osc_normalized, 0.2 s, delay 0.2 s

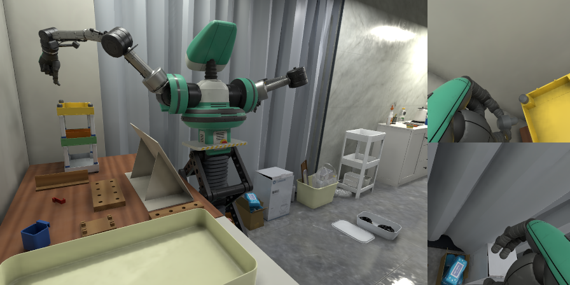R 304 -524 296, 1 0 -100, 91 -41 1, 36, tips 15 21 124, 24 73 126, 6 73 126, -10 40 66, -21 39 60. L 401 669 457, 1 1 -100, -99 -17 -1, 7, tips 15 -32 124, 15 -63 125, 7 -45 62, -10 -43 56, -22 -42 51. Base. Camera -1011 601 479, 83 -50 -25, -51 -86 4

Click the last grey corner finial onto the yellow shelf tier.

[0.000, 0.000, 0.000, 0.000, 0.000, 0.000, 0.25, 0.000, 0.000, 0.000, 0.000, 0.000, 0.000, 0.000, 0.000, 0.000, 0.000, 0.000, 0.000, 0.000, 0.000, 0.000, 0.123, -0.087, 0.015, 0.121, 0.001, -0.204, 1.00, 0.000, 0.000, 0.000, 0.000, 0.000, 0.000, 0.000, 0.000, 0.000, 0.000, 0.000, 0.000, 0.000, 0.000, 0.000, 0.000, 0.000, 0.000]
